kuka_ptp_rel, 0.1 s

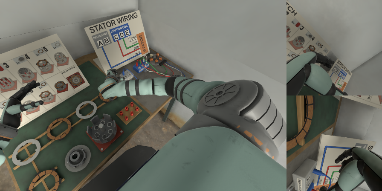R joints 38 35 -54 87 12 -105 66, 549 -298 81, 16 -84 -52, 99 12 10, 42, tips 13 4 100, 12 79 102, 6 37 60. L joints 35 51 -49 111 55 6 99, 470 44 286, -5 -98 17, -99 6 10, 81, tips 13 10 103, 18 -89 104, 3 -89 105. Torso joints 296. Base. Camera 86 -48 633, 40 -39 -83, -65 -76 5

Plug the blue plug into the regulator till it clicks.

R: PTP_REL {A1 -0.86, A2 -1.01, A3 2.29, A4 1.77, A5 0.80, A6 -3.32, A7 2.54}
R: GRIP(57.8)
R: SET_thumb({thumb_x 0.9, thumb_y 1.6, thumb_z 0.4})
R: SET_index({index_x 0.8, index_y 1.5, index_z -0.8})
L: PTP_REL {A1 -0.02, A2 0.03, A3 0.16, A4 0.13, A5 0.08, A6 -0.16, A7 0.03}
